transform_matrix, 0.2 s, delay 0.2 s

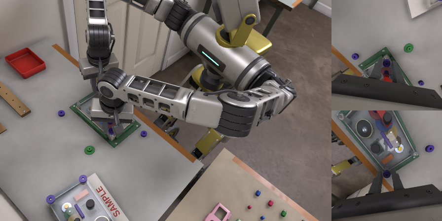R 402 -197 55, 0 0 -100, 97 -24 0, 25. L 465 -32 55, 0 0 -100, 78 -62 0, 26. Base. Camera 719 316 737, -51 -36 -78, -74 65 18
right matrix: 0.240 0.971 0.003 0.402 0.971 -0.240 -0.005 -0.197 -0.004 0.004 -1.000 0.055; gripper: 0.025
left matrix: 0.624 0.781 -0.001 0.465 0.781 -0.624 -0.002 -0.032 -0.002 0.001 -1.000 0.055; gripper: 0.026
base: 0.000 0.000 0.000

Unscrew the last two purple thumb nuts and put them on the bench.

right matrix: 0.938 0.345 -0.001 0.402 0.345 -0.938 -0.005 -0.196 -0.003 0.004 -1.000 0.055
left matrix: 0.997 -0.074 -0.002 0.465 -0.074 -0.997 0.001 -0.031 -0.002 0.000 -1.000 0.055
